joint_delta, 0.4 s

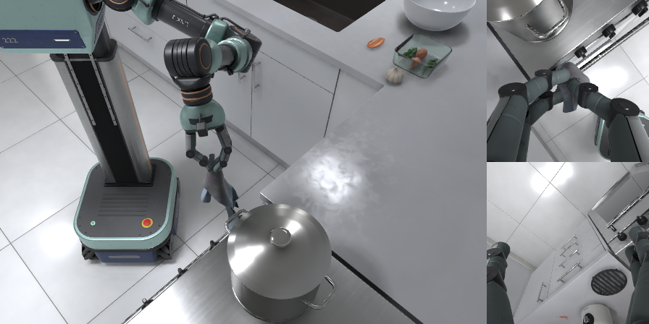R joints 102 -23 14 5 -115 -66, 629 8 1237, 0 0 -100, 0 100 0, 126, tips 0 -75 146, 12 74 147, -12 74 147. L joints 24 63 114 -122 106 -68, 499 474 1104, 36 16 -92, 10 -99 -13, 0, tips 0 8 145, 12 -6 146, -12 -5 144. Torso joints 725. Camera 1037 538 1780, -63 0 -78, 0 100 0

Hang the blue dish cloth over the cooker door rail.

R495500509498495500500 L514334506378478410500t500498499i500500500m500504498
